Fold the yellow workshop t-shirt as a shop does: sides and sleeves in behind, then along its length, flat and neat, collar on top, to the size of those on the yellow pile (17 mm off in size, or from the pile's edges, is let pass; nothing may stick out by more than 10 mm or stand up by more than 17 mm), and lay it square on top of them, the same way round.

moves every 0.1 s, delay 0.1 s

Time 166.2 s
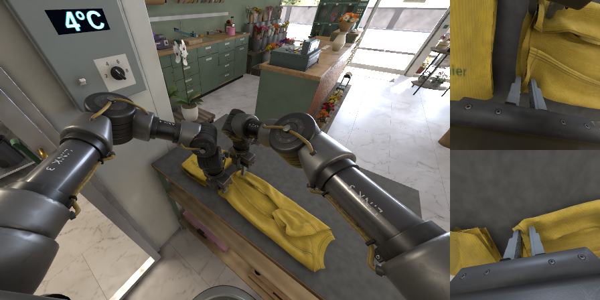C543 R519649372505600496572493431019e541558321 L497648349517598509572494431017e431553337

R501503500500500500497
L501503499500500500497
R500503500500500500497
L500503500500500500497
R500504501500500500497
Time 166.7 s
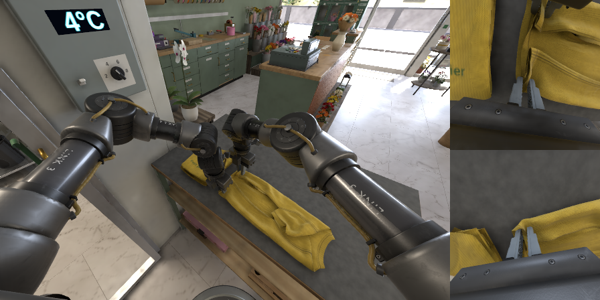C543 R519648372505600495572493431011e541558322 L497648348517598508573494431012e431553338

L500503500499500500497
R500504501500500500497
hold
L499503501500500500500
hold
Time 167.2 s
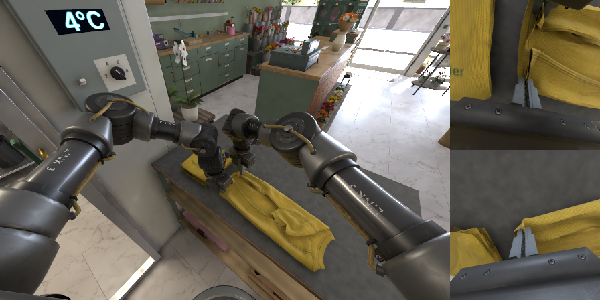C543 R519648372505600495572493431004e541558321 L497648348517598508572493431005e431554338

hold
R502500500500500500507 L500500500
R503497499 L501497498501500501500
R505494499501499501500 L502493497501501502500
R505490497 L503490496501501502500
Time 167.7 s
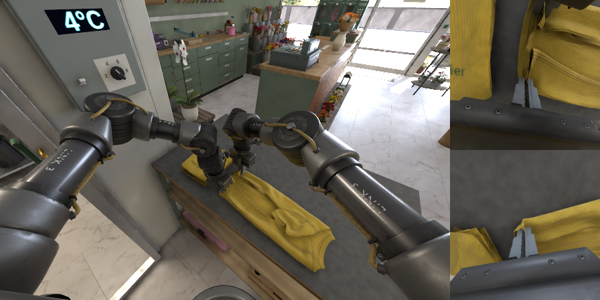C543 R519648371505600495572493431004e542557321 L498648348517598508573493432005e431553337

R506488496501500502500 L505489495501500501500
R506488495 L505489494502500501500
R506488495501500501500 L505489494
R507488493501500501500 L506488493501500501500
R509487492501500501500 L508488492501500501500
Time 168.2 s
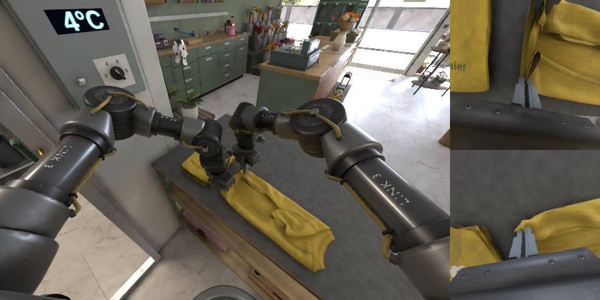C543 R522643369503600497573496431004e552550323 L499643346515598511572496431004e434549337

R510487491501500501500 L510487491
R510487491501500501500 L510487490501500501500
R510487490501500501500 L511487489502500501500
R511487489501500501500 L511486489
R511487489501500501500 L511487489501500501500
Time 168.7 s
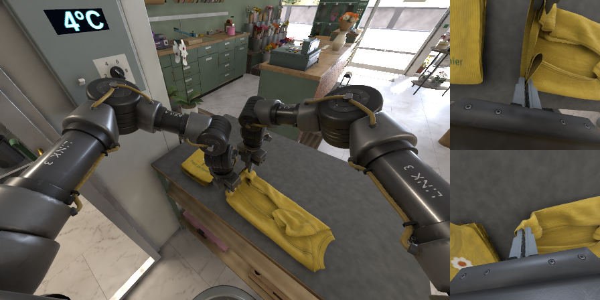C543 R526637365501600499573498431004e564544324 L504637341514598513572499431004e439544337

R508491493 L508491493
R504496497500500501500
L500500500
hold
hold
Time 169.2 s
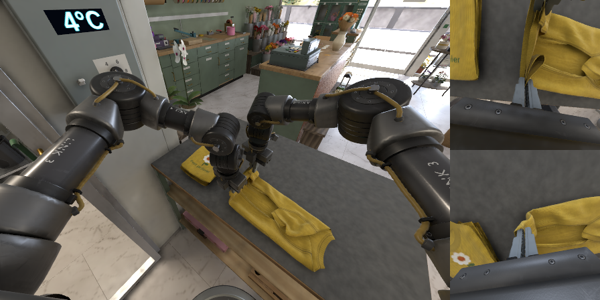C543 R530633362500600500573500431004e571541323 L507633338513598514572500431004e442542336

hold
hold
L500499499
hold
hold
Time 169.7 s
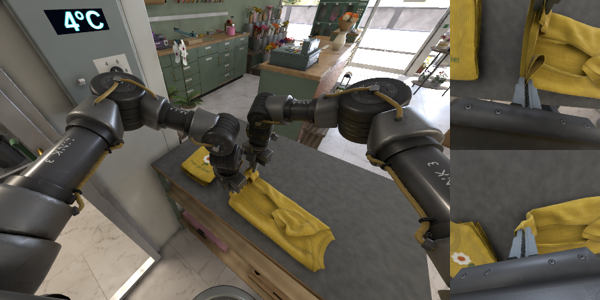C543 R530633362500600500573500431004e571541323 L507633338513598513572500431004e442542336

hold
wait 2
R505493495 L505493495
R510486490 L511486489501500500500
R514481486 L515481486
R515481485 L515481485
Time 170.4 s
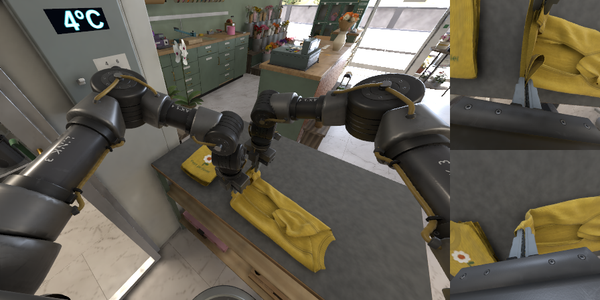C543 R532630360500600500573500431004e575539322 L510629335513598514572500431004e445540335

R515481486 L514482487
R514482487 L513482487
R513482487 L513482487
R514482487e515479491 L514481487500500499500e514483493
R515481486e513475490 L514482486e515477491
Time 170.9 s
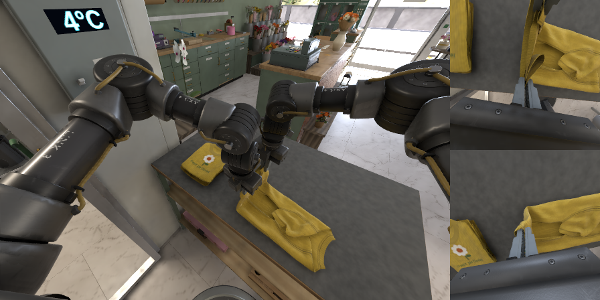C543 R539621353500600500573500431004e585532319 L516620329513598514572500431004e452533333

R515481486e514477489 L514481486e516472489
R514481486 L514481486e516476489
R514482487 L514482487e514482490
R514482487 L514482487500500500500
R514482487 L514482487
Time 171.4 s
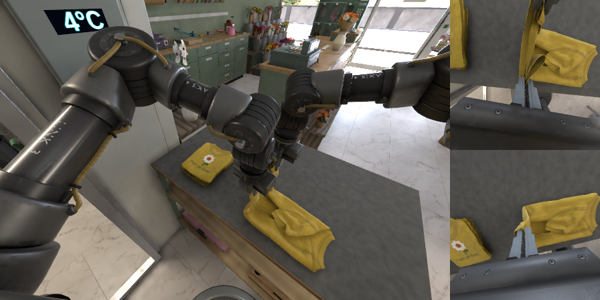C543 R546612347500600500573501431004e593522314 L523611323514598515572500431004e459522329

R514481487 L514481487
R514481487e513481486 L514481486
R514481486e511477484 L514481487
R513483487e510479485 L513483487
R508488491 L508489492501500500500
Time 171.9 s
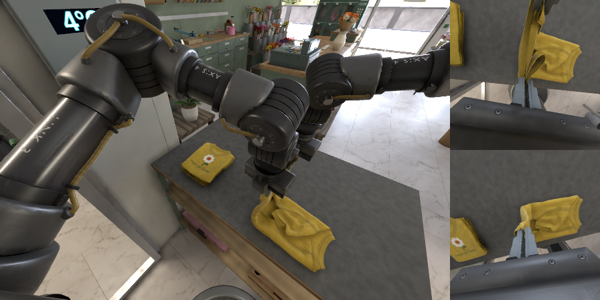C543 R553602340500600500573500431004e600514308 L530602316514598515572500431004e465516324

L503496496
hold
L499500501
hold
hold
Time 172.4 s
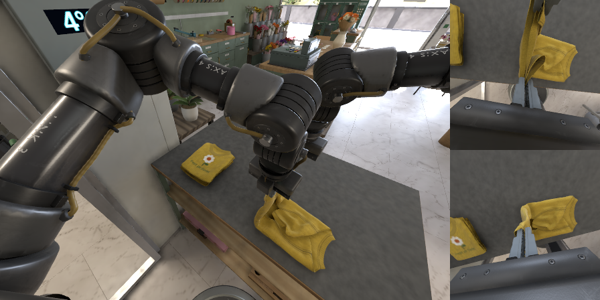C543 R554601339500600500573500431004e602511305 L532601315514598515572501431004e467514322

hold
hold
R500500500
hold
hold
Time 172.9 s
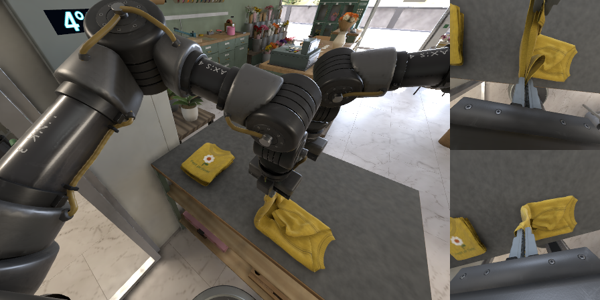C543 R554601339500600500573500431004e602511305 L532601315514598515572501431004e467514322

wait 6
R499500500 L499499500 B500500499
B500500497
R498500501 L498500501500499500500 B500500495
R498499501500499500500 B500500493
R497499502 L497500501500499500500 B500500491
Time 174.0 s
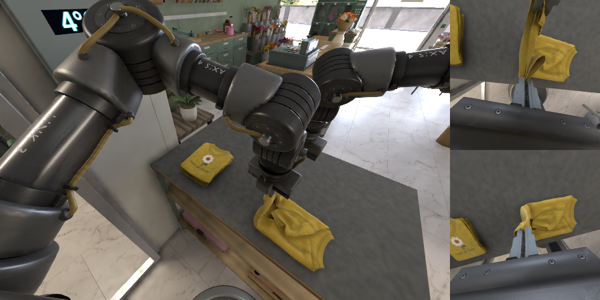C543 R554601339500600500573500431004e602511305 L531601315514598515573501431004e466514322

R495499502500499500500 L496499501500499500500 B500500489
R493500503500499500500 L495500501500498500500 B500500488
R491500503500498500500 L493500501500498500500 B500500486
R490500504500497500500 L492500502500498500500 B500500485
R489500505500497500500 L491500503500498500500 B500500483
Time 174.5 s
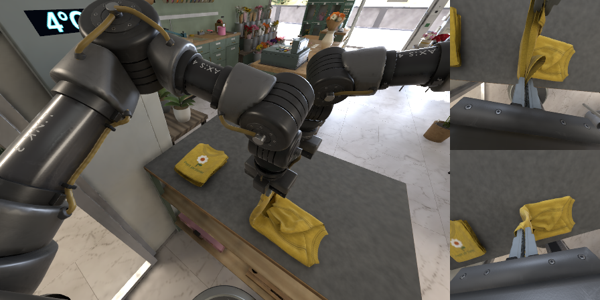C543 R551601340500600500575500433004e599511307 L529601316514598516574500433004e464514323

R487500505500497500500 L490500503500497500500 B500500482
R486500505500497500500 L488500503500496500500 B500500480
R484500506501497500500 L487500503500496500500 B500500479
R483499506501496500500 L487500503500496500500 B500500479
R482499506500496500500 L486500503500496500500 B500500478
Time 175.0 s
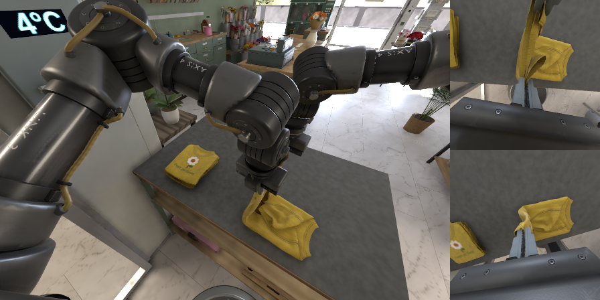C543 R544601343500600500578500437004e593511310 L523601317513598516578500437004e460514324

R481500506500496500500 L485500503500496500500 B500500477
R480500507500496500500 L484499504500496500500 B500500476
R479500506500495500500 L484500503500495501500 B500500475
R479500506500495500500 L483500503500495501500 B500500475
R478500506500495500500 L482500502500495500500 B500500474
